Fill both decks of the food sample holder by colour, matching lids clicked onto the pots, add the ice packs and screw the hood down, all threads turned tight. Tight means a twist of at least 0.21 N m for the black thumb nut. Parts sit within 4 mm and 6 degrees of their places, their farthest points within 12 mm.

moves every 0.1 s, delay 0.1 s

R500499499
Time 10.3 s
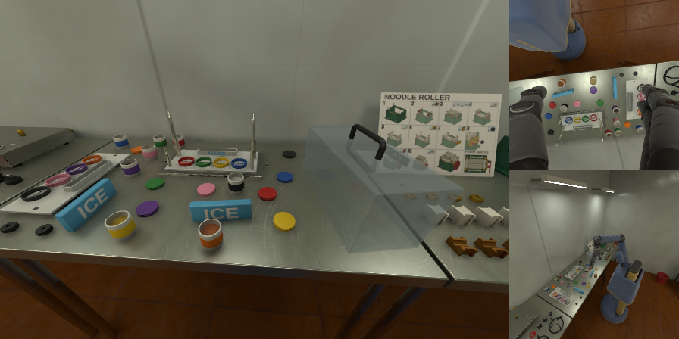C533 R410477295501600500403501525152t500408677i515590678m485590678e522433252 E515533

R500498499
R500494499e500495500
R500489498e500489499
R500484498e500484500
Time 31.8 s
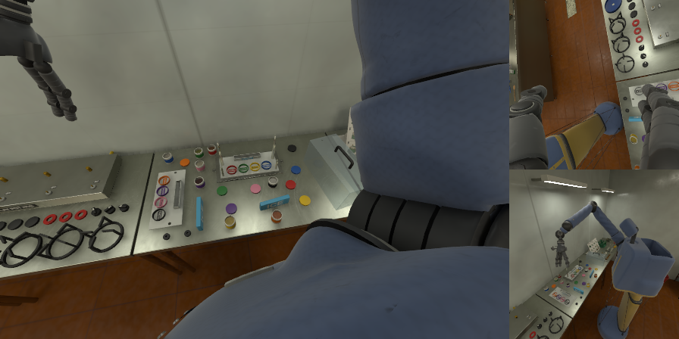C553 R379567328464584459511547587152t500408677i515590678m485590678e522462360 E470552

R543570552505524487500e515533529
R548568547505522487500e514532526
R551565542505520487500e514532523
R552560537506518487500e513531521
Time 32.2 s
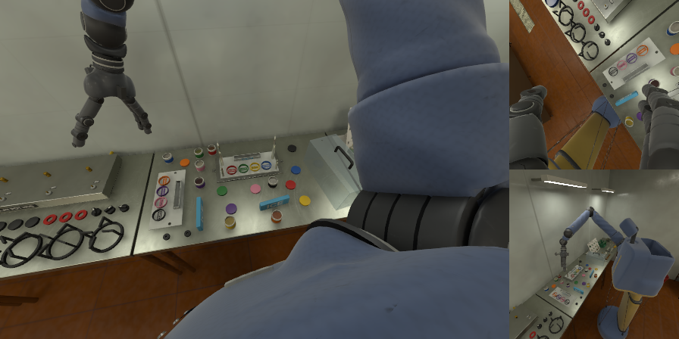C553 R398599352469592475550538578152t500408677i515590678m485590678e530478374 E470552

R553555531506516487500e512530519
R551548526506514488500e512528516
R549543521506512489500e511526514
R547538517506510489500e510523512
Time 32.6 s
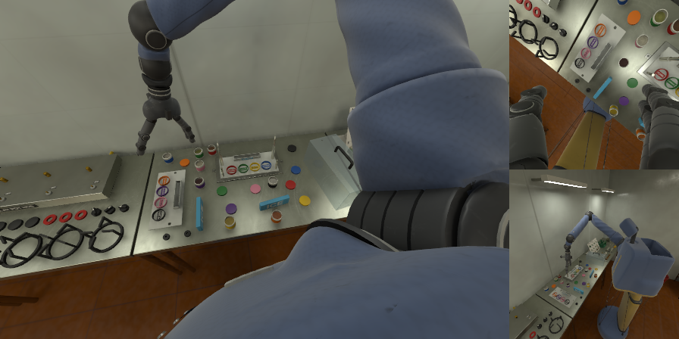C553 R421624368481597488573523565152t500408677i515590678m485590678e537491382 E470552

R543532514505508490500e508520510
R537526511504507492500e507518508
R531520508504505493500e506515507
R525516505503504494500e504514506
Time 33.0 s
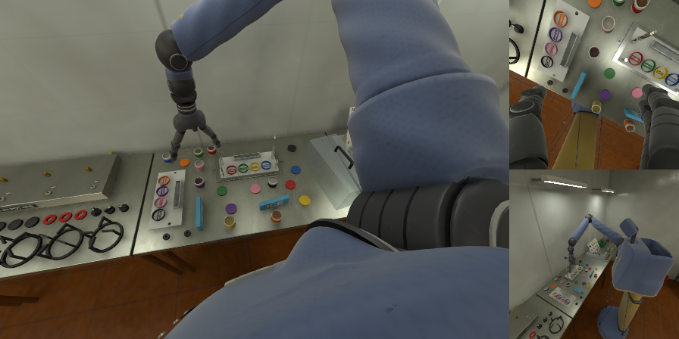C553 R441639375493600496583508555152t500408677i515590678m485590678e542500387 E470552

R519511503503503495500e503512505
R513507502502502497500e502507503
R505503500e500503501
Re501503501
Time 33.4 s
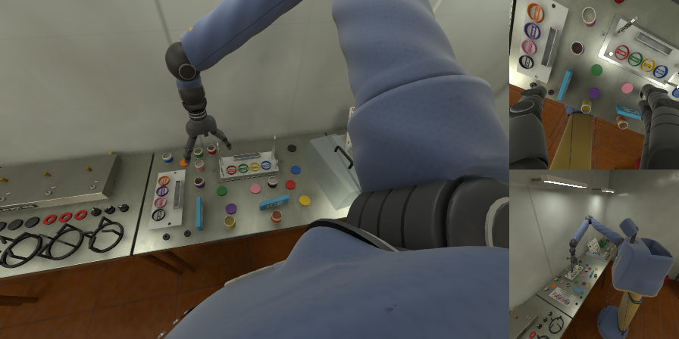C553 R450645378499600499586501551152t500408677i515590678m485590678e544504388 E470552

R500499498
hold
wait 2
R499498498
R499497497
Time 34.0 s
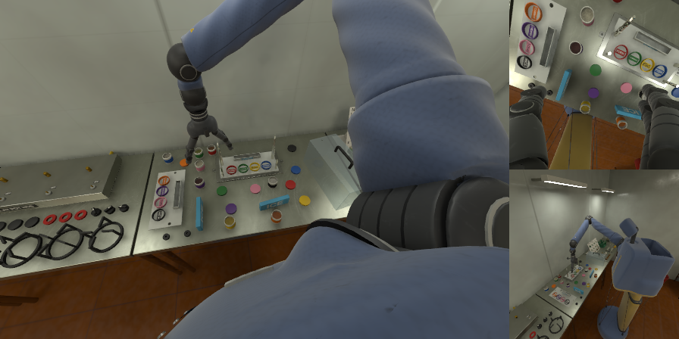C553 R451646378500600500586501551152t500408677i515590678m485590678e544504389 E470552

R499497497
hold
hold
R499505498500501499500
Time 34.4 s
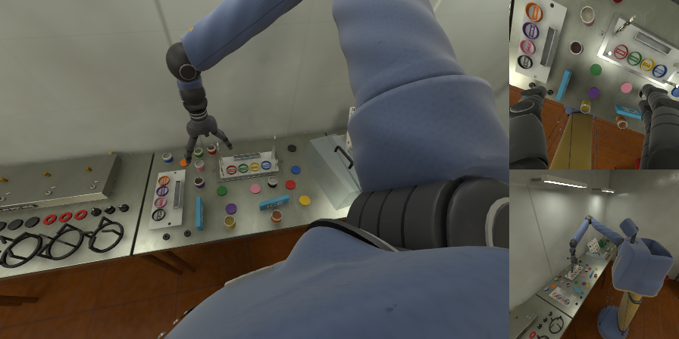C553 R450645377500600500586501551152t500408677i515590678m485590678e544504389 E470552

R499513498500503499500
R499526498501505500500e501534512
R499537499501507501500e502546515
R500545499500509500500
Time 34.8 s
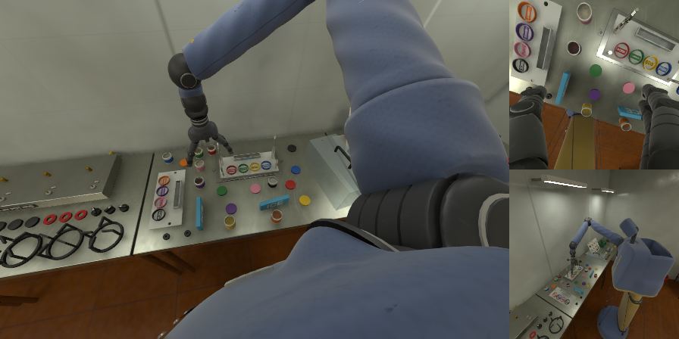C553 R450651378500600500588500547152t500408677i515590678m485590678e543510391 E470552

R500547498500510500500t500504500i500496500m500496500
R499548497501511500500t500512500i500488500m500488500
R499548497501512501500t500512500
R500548498501513501500t500510499i500489499m500489499e493539506
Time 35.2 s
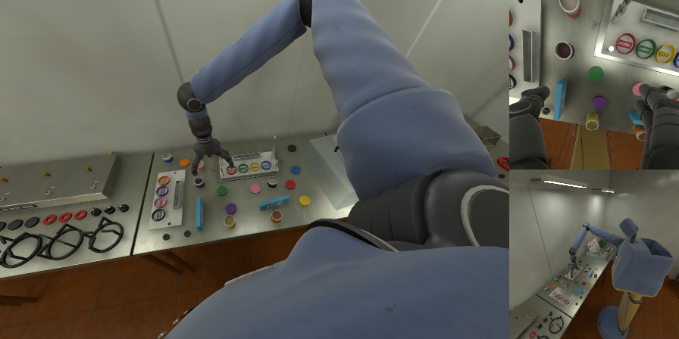C553 R450675377501600500595500532143t500416677i515582679m485582679e539528395 E470552

R501548498500513500500t500507499i500489499m500489499e493536505
R500549498500512500500t500506500i500489500m500489500e490538503
R500549498501511501500t500506500i500488500m500488500e492540502
R500546499501510501500t500507500i500487500m500487500
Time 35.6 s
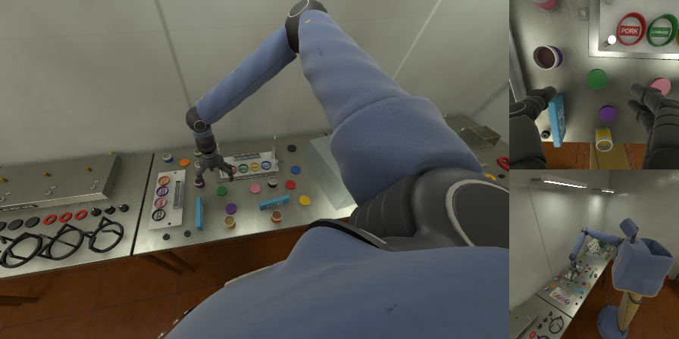C553 R450697377501600499599499513120t500426677i515568678m485568678e534543397 E470552

R500541499501509501500t500507500i500488500m500488500
R500533498501506500500t500508500i500488500m500488500e502537500
R500522498501504500500t500509500i500488500m500488500e509533500
R500511499t500509500i500495500m500495500e509521500
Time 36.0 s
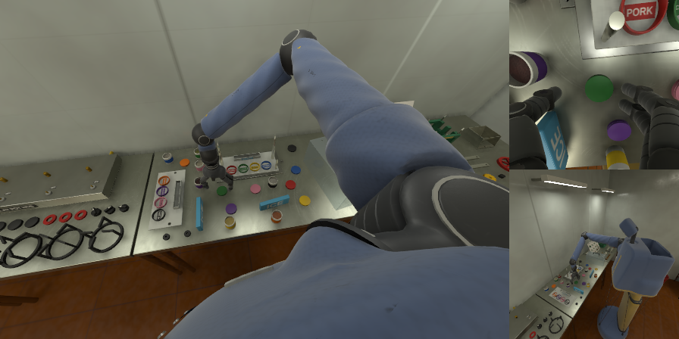C553 R450714377501600500600499502096t500435677i515553678m485553678e532560397 E470552

Rt500510500i500495500m500495500
Rt500510500i500497500m500497500
Rt500509500
Rt500503500i500495500m500495500
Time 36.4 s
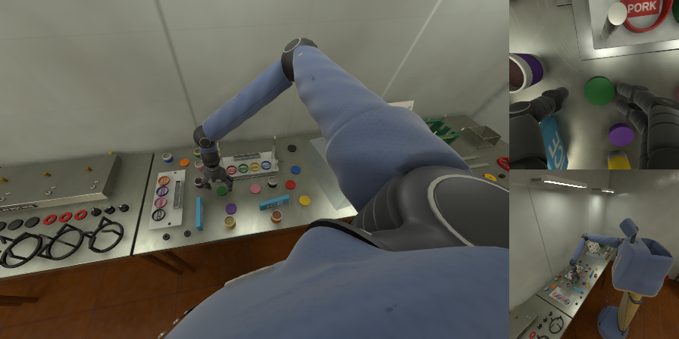C553 R450716377500600500600500501077t500447677i515547678m485547678e534565397 E470552

Rt500502500i500499500m500499500
Rt500506500i500495500m500495500
Rt500516498i500489499m500489499
R500499498t500502500i500501500m500501500
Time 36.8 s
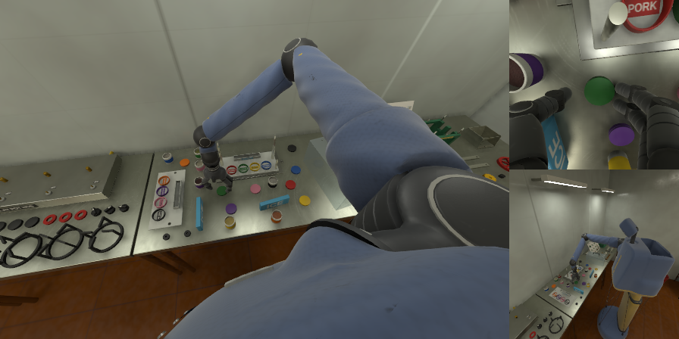C553 R450716377500600500600500501068t500453677i515543678m485543678e534565397 E470552

hold
hold
hold
R500497499500510500500
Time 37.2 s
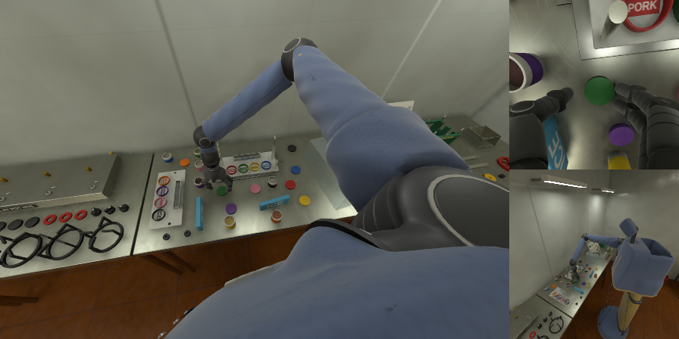C553 R450716377500600500600500501068t500454677i515545678m485545678e534565397 E470552

R500496499500520500500
R500497499500523500500
R499499499500523500500
R499500500500523500500
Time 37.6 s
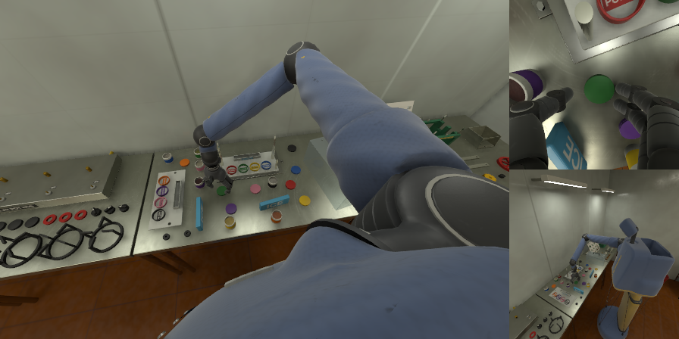C553 R450715377500600500596500473069t500453677i515545678m485545678e536567397 E470552

R500501499500521500500e503509499
R500500499500513500500
hold
hold
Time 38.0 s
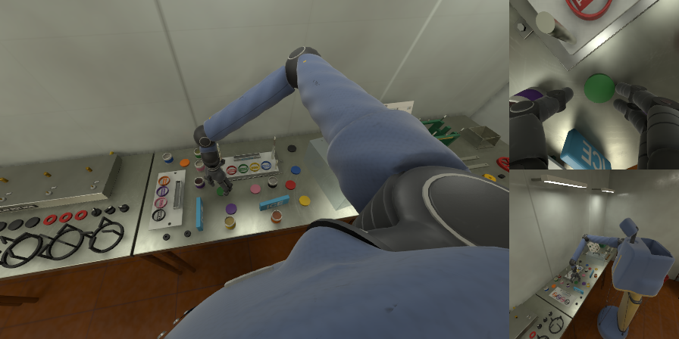C553 R450716377500600499587500450069t500453677i515545678m485545678e538570397 E470552

hold
R509491500501504500500
R519484503501509500500
R532481510500515500500
R541482518500520500500e547490500
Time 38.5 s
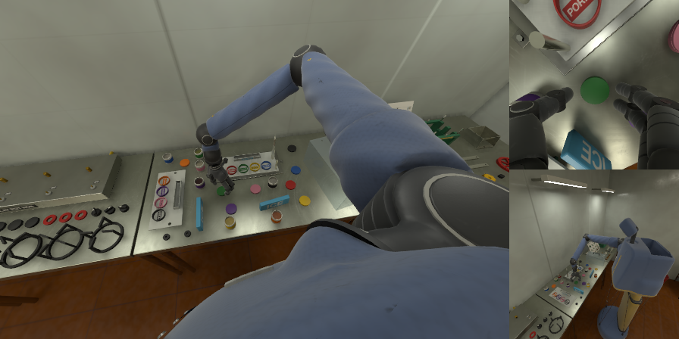C553 R453714378500600500585500447069t500453677i515545678m485545678e544569398 E470552

R542485527500524500500e547492498
R538488534499526500500e545496496
R531491541499526499500e536496496
R524493546500526499500
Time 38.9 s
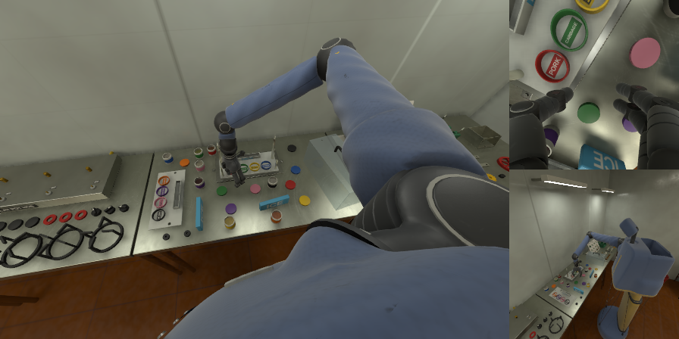C553 R469707388499600500564501423069t500453677i515545678m485545678e564564397 E470552

R514496549501525499500
R506500547501521500500
R501506537501515500500
R498509522501510500500
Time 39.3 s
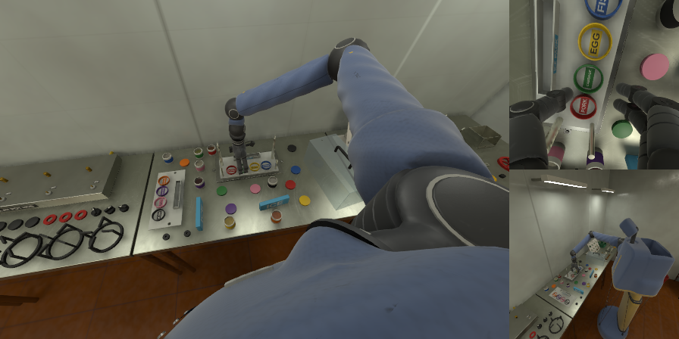C553 R478706411500600500527500404069t500453677i515545678m485545678e570565396 E470552

R497506509
R499501501501501500500
hold
hold
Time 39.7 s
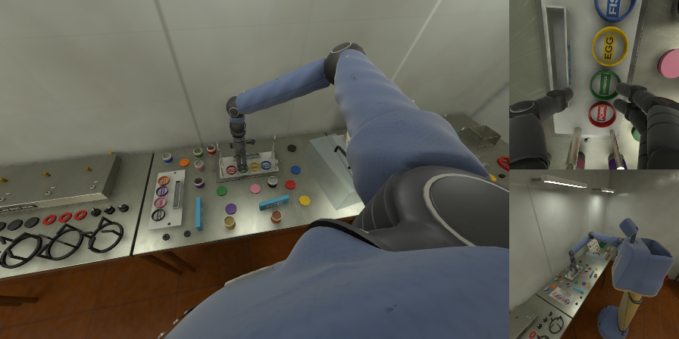C553 R478709417500600500518500402069t500453677i515545678m485545678e569567396 E470552

R501492489500497500500
R502487477500493500500e504492500
R499489462500488500500e503492500
R494495451500484500500e496496501
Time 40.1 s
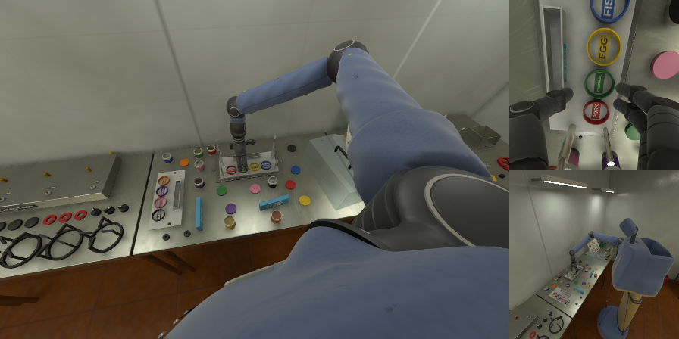C553 R478706413500600500523500403069t500453677i515545678m485545678e571565395 E470552

R485501448500481499500e487503502
R476504450500479500500e477507503
R468507455499478500500e465507504
R463509462499479500500e458510503
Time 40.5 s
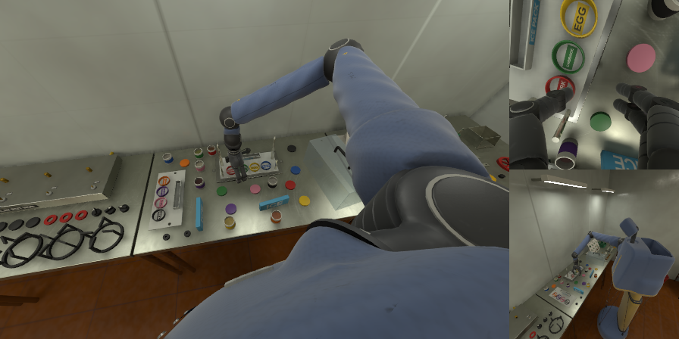C553 R472707392500600501549501413069t500453677i515545678m485545678e565565397 E470552

R458511470500480500500e453511502
R458514477500483500500e451513500
R467515485500488500500e463512499
R478512493500492500500
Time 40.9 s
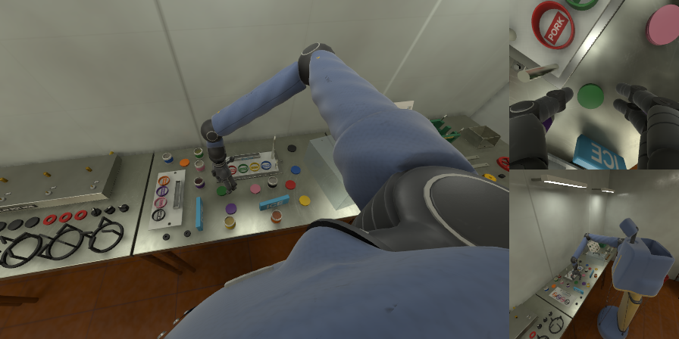C553 R456712379500600500572500431069t500453677i515545678m485545678e545569398 E470552

R490508498
R497502499500499501500
hold
hold
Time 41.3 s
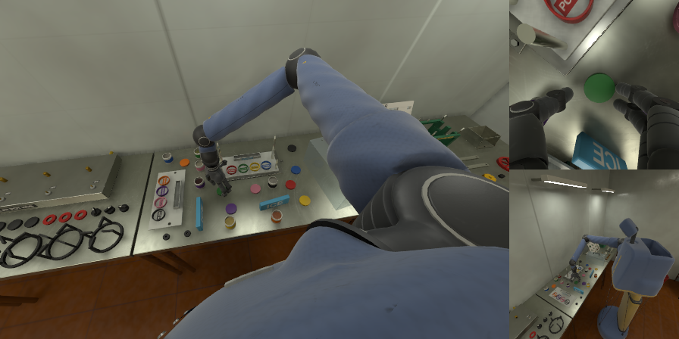C553 R450716377500600500577500436069t500453677i515545678m485545678e538571397 E470552

R504505498
R507511497t500501500m500499500
R506512497t500504500i500497500m500497500
R502509499t500501500i500499500m500499500
